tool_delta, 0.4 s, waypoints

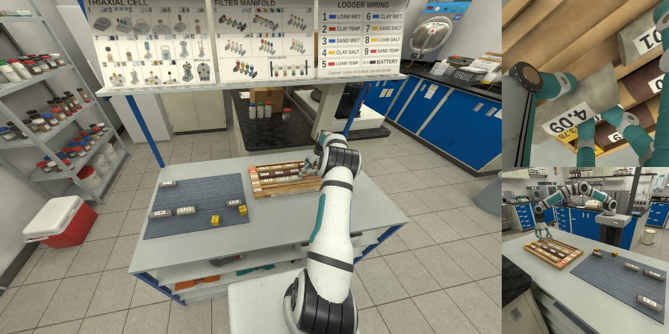R 378 723 750, -1 100 7, -16 -7 98, 33, tips 0 -26 146, 90 -29 145, 13 20 145, -13 20 146, -89 -29 145. Base. Camera 1664, 0 68 73, 100 0 0

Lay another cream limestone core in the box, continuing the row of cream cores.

R514497532498500500485t500525485i500500500m497481491r504481491l500500500 B500500500
